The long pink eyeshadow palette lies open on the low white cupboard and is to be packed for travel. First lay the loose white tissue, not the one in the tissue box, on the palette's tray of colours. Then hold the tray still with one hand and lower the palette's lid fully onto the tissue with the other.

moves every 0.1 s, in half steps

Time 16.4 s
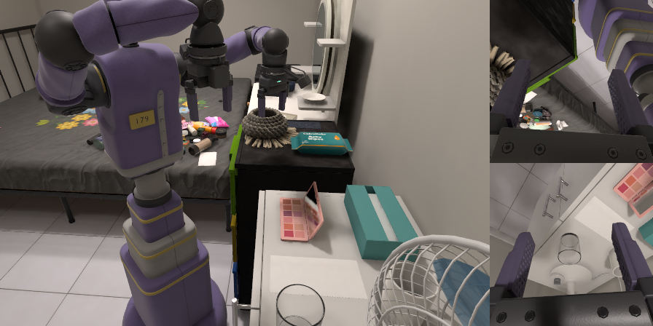C530 R481560395500600500576500565068e429522378 L517582457500600500424500435068e503542511

R496500501 L496498501
R496502499 L496502501
R496510499e509524495 L498510502e503510496
R496522499e511542491 L498520502e503520496
R498532500e513552492 L496530499e501528496
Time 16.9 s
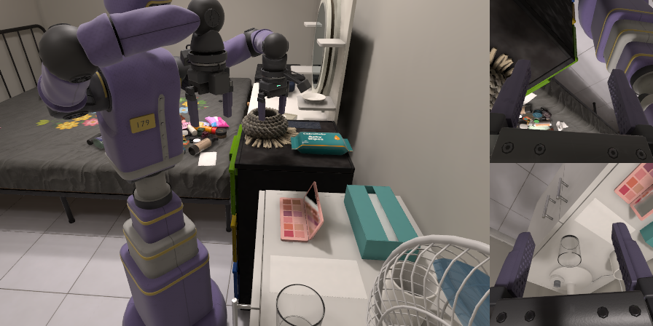C530 R481563395499600500576500565068e430526376 L517586457500600500424500435068e503543511

R498538500e513556492 L496540499e501532496
R496548501e512560489 L498548502e498532498
R496550501e510558489 L497548504e498532498
R496542499e509552493 L496542501e501534496
R496540499e509552493 L496540501e503534494
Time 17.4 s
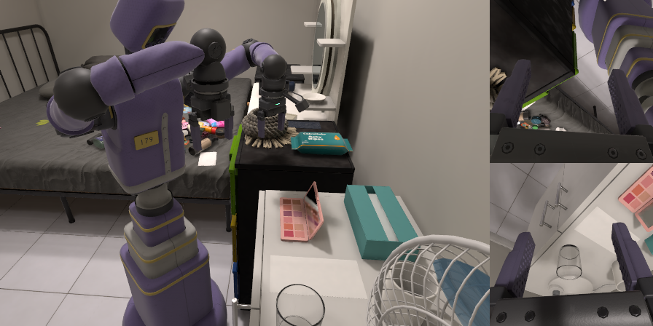C530 R482576395500600500576500565068e432541373 L517599457500600500424500435068e502551511

R496536501e509548495 L498534502e503534494
R496536501e509546495 L498534502e503534494
R496536501e509546495 L496536501e503532494
R498534500e509544495 L496534501e503530494
R496532499e508540497 L498530502e503530494
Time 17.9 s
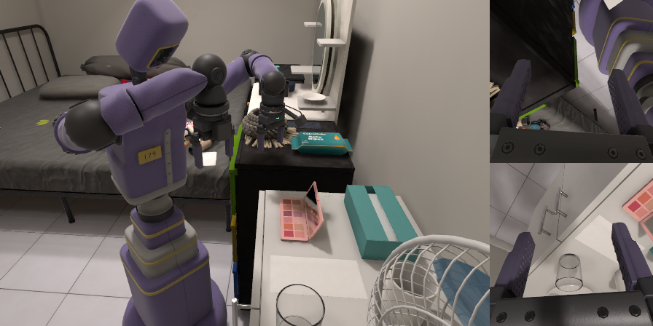C530 R482587395500600500576500565068e433554371 L517609457500600500424500435068e501559511

R496532501502500500500e508540497 L498532502e503530494
R496532501e508542497 L496534501e503530494
R496532499500500500500e508540497 L496530501e503530494
R496532499e508538497 L498530502e503530494
R498530502e508540497 L498532502e503530492
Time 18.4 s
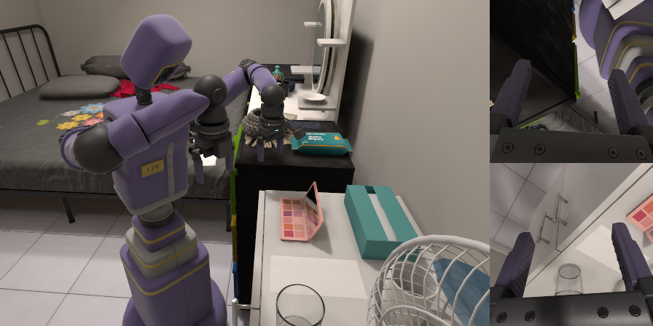C530 R481596395499600500576500565068e434565370 L517618457500600500424500435068e500567510

R498530502e510540497 L498530500e501530492
R496536499e509546495 L498534502e501532494
R496536499e509546493 L496536501e501532494
R496536501e511544495 L496534501e501532494
R496536501e511546495 L496534501e501532494
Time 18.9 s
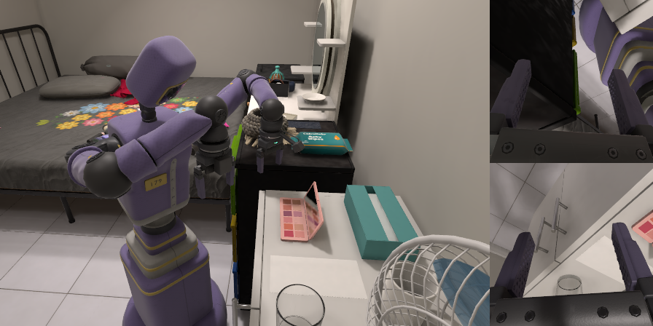C530 R481606395499600500576500565068e436576368 L517628457500600500424500435068e498575510

R496534501e511546495 L498534502e501532494
R496530501e511544495 L498530502e499532494
R496522501e512540500 L496524501e497530494
R498512502e510528499 L496514501e499520496
R498504502e508514501
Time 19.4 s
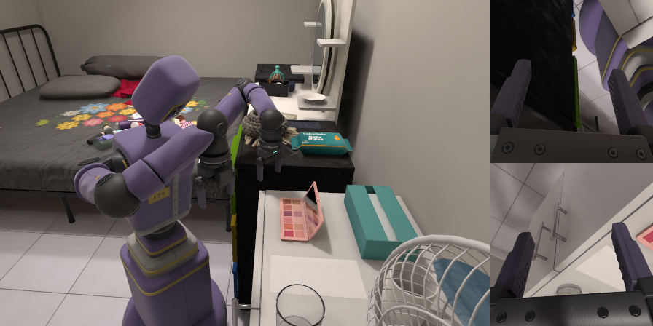C530 R481612395499600500576500565068e439587367 L517635457500600500424500435068e496582509

hold
L498500502
hold
hold
hold
R496500501 Le518528502
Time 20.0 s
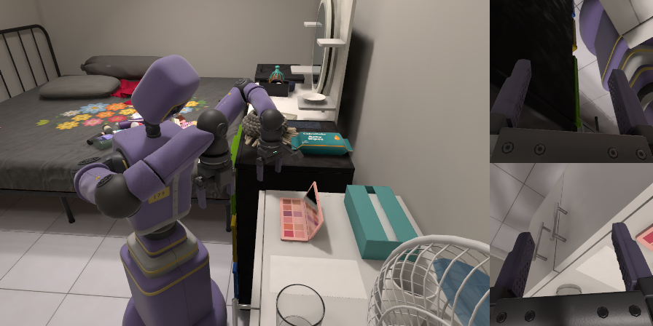C530 R481612395499600500576500565068e439587367 L517635457500600500424500435068e496582509

Le525548506
Le528554504
Le526550500
Le523542497
Le519534495
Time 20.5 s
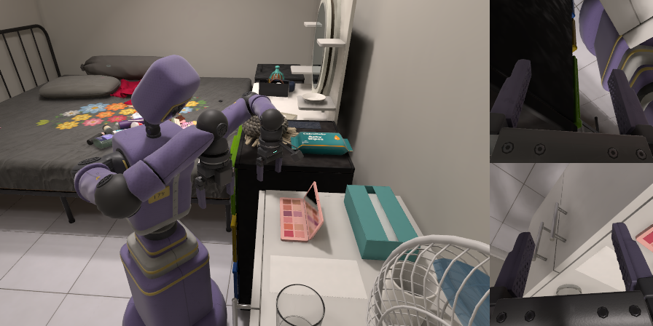C530 R481612396499600500576500565068e439587367 L517635457500600500424500435068e501594511

hold
hold
R491502493502510500496e491494495 L500492486496498499497
R486506484504524501486e474488486 L502484468492494497489
R478510471510542503500e460484480 L506472442486490496500
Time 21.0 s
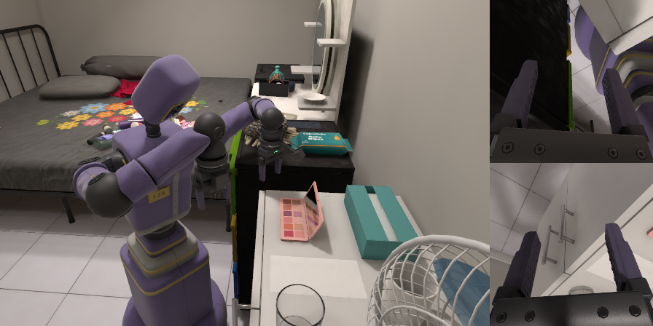C530 R480613393499600503584499555054e436586365 L517632452501600496426498433057e505597508

R471514462513558506486e445486474 L509462422480488495493
R466516455515568506500e445498472 L511462409481484493500
R464518453517572506490e444512470 L514466401485478494495e573550381
R468518453518574504500 L517474395491472495500e554520372
R470516457517572506492 L517482393499466496495e537496382
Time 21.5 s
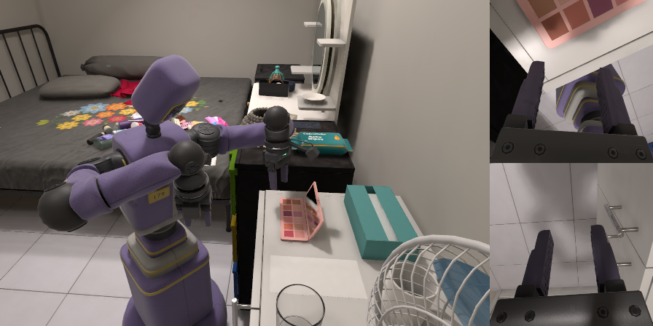C530 R471618380501598520600501491026e420586357 L522624425508599485441492419040e523608482

R474512468517572506500 L517490393505462497500e520476382
R481508477515572506494 L517494393507462495496e508470386
R486506482515572506500 L517496393507462495500e495462390
R492504487517572506494 L519498396506462497497e484456399
R491502489517572506500 L520504398505464497500e473456403
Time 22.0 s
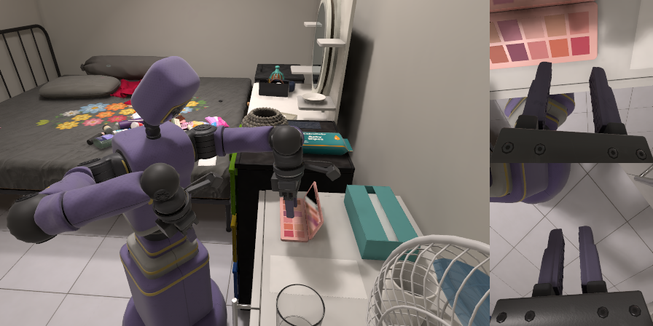C530 R468621374513594531570513430013e408589354 L527623395513599496473500404033e524599452

R492502487515572506496e484502498 L523514404501470494500e464464408
R492504487515572506500e468508498 L524528413499478494500e459484414
R492504487518572504500e464508499 L527540421497484495500
R494502487518570504500 L525546437497488495500
R493502489516564504492 L520546454499492496500
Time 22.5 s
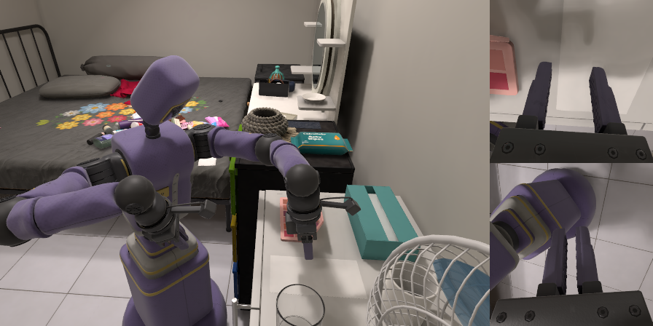C530 R466622370530590531510529405001e397590354 L533633373516599500491501400033e514596430

R495502493512548504500 L513534476498496498500
R497500495506530503500 L507520493
R498500500502514502500 L504510503
L501504506
hold
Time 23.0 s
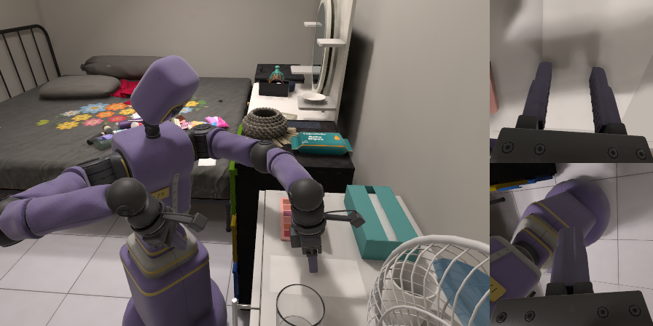C530 R465622369534590528490533406000e394591355 L535637371517599499492501400033e510598425

R499498504500500500500
hold
hold
R500500502
hold
R499498504
hold
hold
R499500504
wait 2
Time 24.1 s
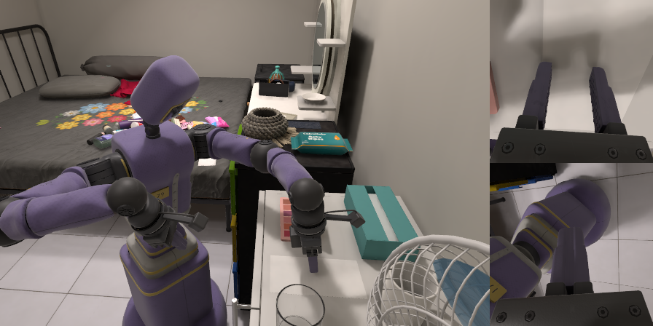C530 R465622369534590529490534406000e394591355 L535637371517599499492501400033e510598425

L497504508498498500500
L497510510
L497512508
L497510506
L497508506
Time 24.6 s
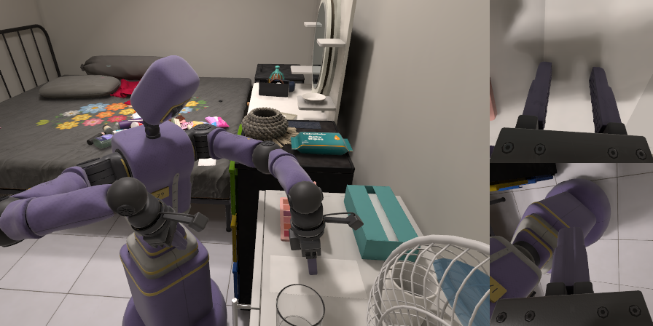C530 R465622369534590529490534406000e394591355 L535640371517598499493500400033e512600426

L497506506
hold
hold
L497504504500500500490
hold
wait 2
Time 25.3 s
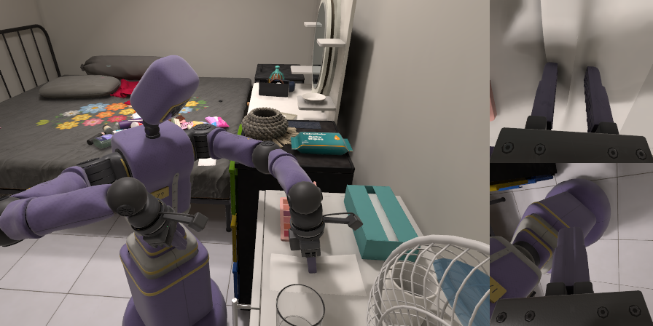C530 R465622369534589529490534406000e394591354 L535640371517598498493500400023e512600426

hold
hold
L497504506500500500490
hold
hold
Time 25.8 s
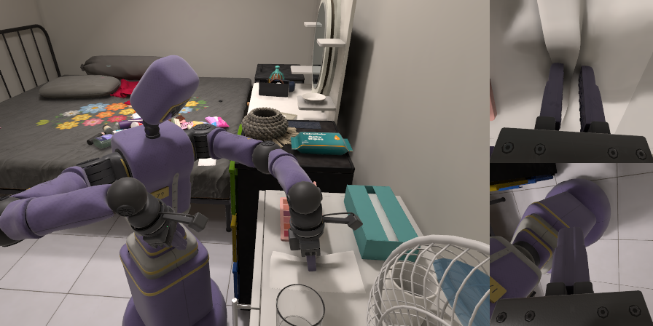C530 R465622369534589529490534406000e394591354 L535640371517598498493500400013e512600426

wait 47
L499504504500500500493
L499504504500500500493
L497504504500500500493
hold
L499504506500500500495
hold
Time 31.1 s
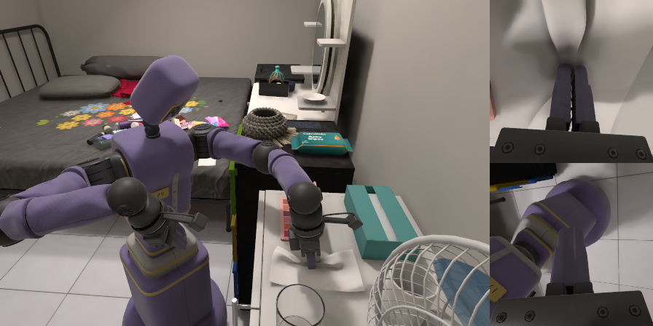C530 R465622369534589529490534406000e394591354 L535640371517598499493500400002e512600426

hold
hold
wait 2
L497496506
L493484505
L489466505
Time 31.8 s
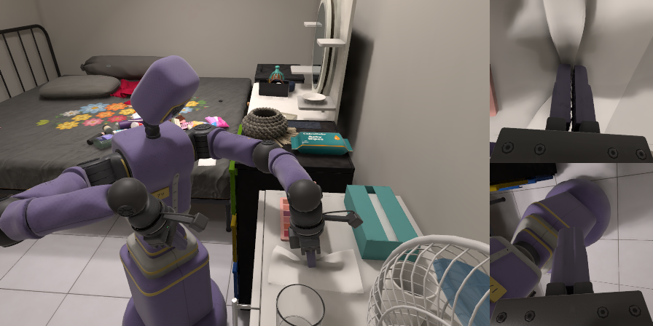C530 R466622369534590529490534406000e394591354 L535637371517598499493500400002e512599426

L483450506498504500500
L477436507498510500500
L472432510500514500500
L468434514502520500500
L469440518502528500500
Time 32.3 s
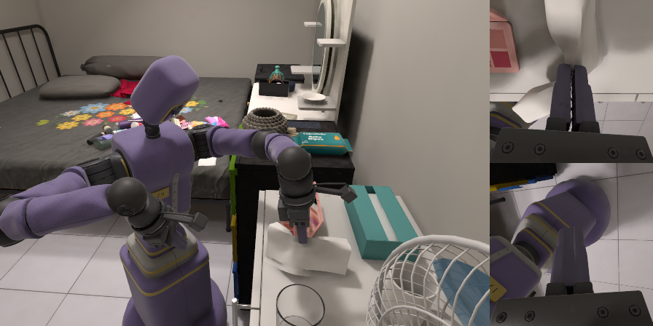C530 R465622369534589529490534406000e394591355 L528620373517598496479500402002e511591428

R504500503 L474456529500536500500
R514500504 L478472539500544500500e523484541
R535502507500500498500 L481482548500550502500e526482548
R555506510499500496500 L483488552502552502500e525494552
R571508512499500496500 L485492552502554500500e521496549
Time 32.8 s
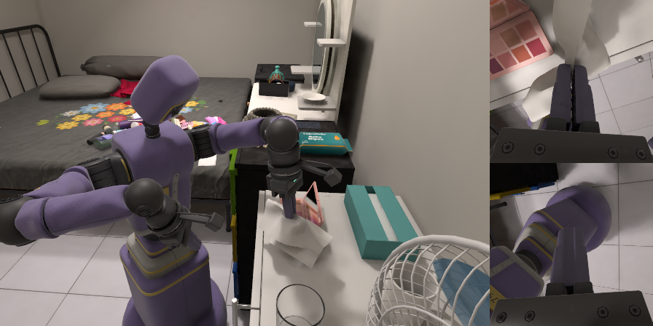C530 R475623370536589528491534406000e400590354 L523613384514598489439500421002e517587440

R581510511499500494500 L483492552500554500500e519496553
R585510512499500494500 L482492556500554502500e517500551
R585510512499502494500 L484494560502554502500
R585510512499502492500 L485498567502556502500
R585510512499500492500 L484502572502556500500
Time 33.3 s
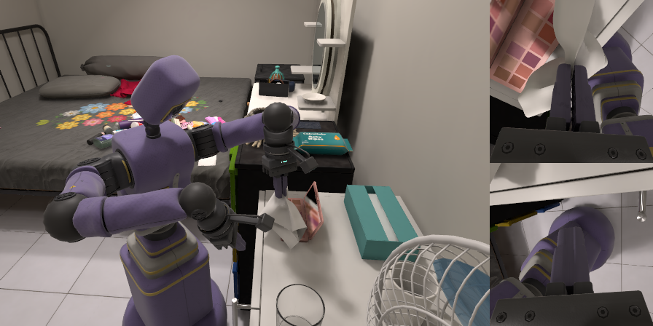C530 R499627373540587528493534406000e421590356 L519612400507598483407500462002e522588457

R585508512499500494500 L483506576502554500500
R583510512499502494500 L483506576502552502500
R581510511499502492500 L486504569502546502500
R575508510499500492500 L489504553502538500500
R555506508 L492502531500524500500
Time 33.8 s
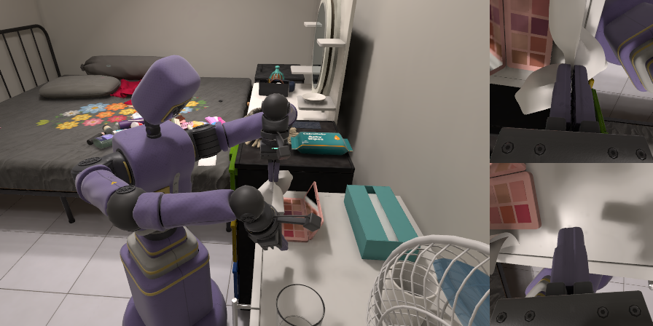C530 R521629376544585528494534406000e442594367 L516613418500598482400500503002e523593474

R534504505 L494500515500512500500
R514500502
hold
hold
hold
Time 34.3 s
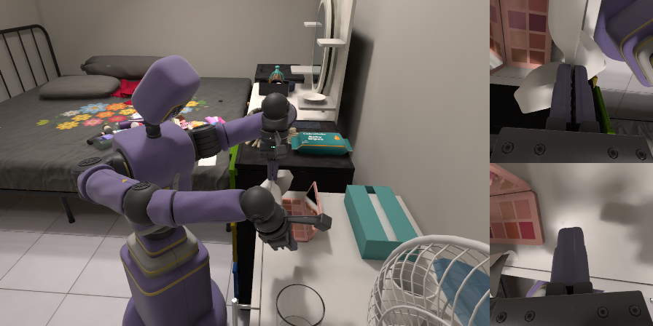C530 R525630376545585528494534406000e448596372 L515613419499598482400500507002e523594475

hold
hold
L494498501
hold
L496498501
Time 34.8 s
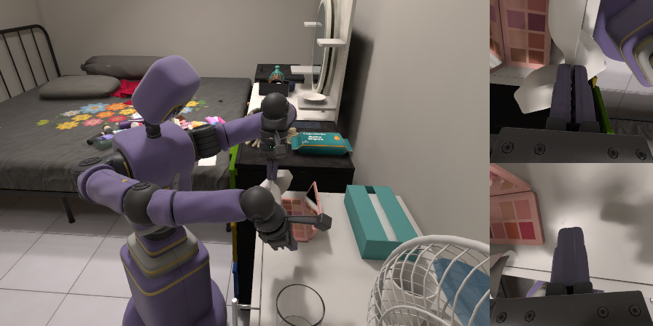C530 R525630376545585528494534406000e448596372 L515613419499598482400500506002e523594475

hold
hold
hold
hold
hold
L504508501
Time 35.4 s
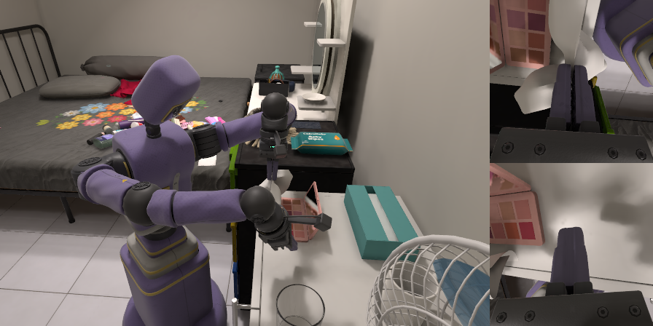C530 R525630376545585528494534406000e448596372 L515613419499598482400500506002e523594475

L510522499500500498500
L518536499501500494500
L525544495501502492500
L529546498499500490500
L531544498500500488500
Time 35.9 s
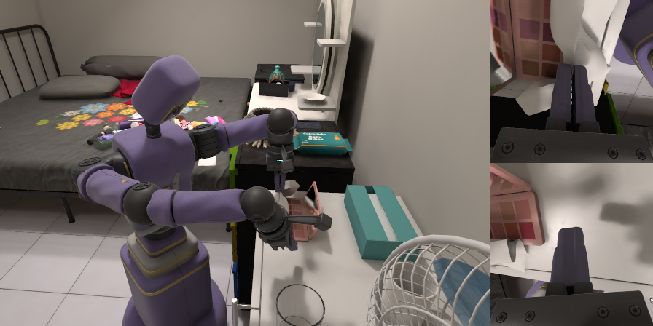C530 R525630376545585528494534406000e448596372 L522623418504598482400505507002e524598478

L533540498500500488500
L531538498498500488500
L529534498498500488500
L526528500499500490500
L522522499
